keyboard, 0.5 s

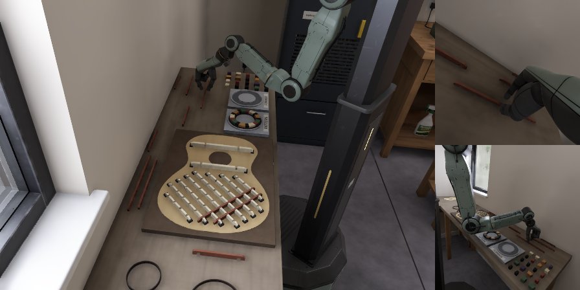R -18 825 1509, 0 100 0, -98 0 22, 5, tips 19 39 148, 21 73 150, 8 52 89, -14 49 80. Base. Camera 865, 3 61 79, 100 -5 0

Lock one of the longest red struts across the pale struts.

> d1 f17 w3 x4 thumb -1 3 -1 index 0 -3 -1 middle 0 0 -3 ring 0 0 -3
